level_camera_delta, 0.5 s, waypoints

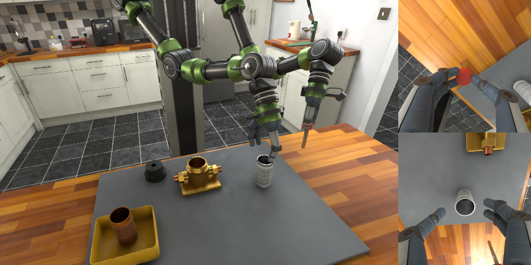R 168 400 536, -1 100 2, -29 -2 96, 69, tips 0 -44 145, 12 42 147, -12 42 147. L 364 408 687, 3 100 4, -52 5 -85, 19, tips 0 19 145, 12 -17 146, -12 -17 146. Base. Camera 551, -3 53 85, 100 5 0

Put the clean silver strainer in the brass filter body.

R516510508500498500501t500500500i500500500m500500500 L499500499501501501485t500477489i500518493m500519492 B500500500
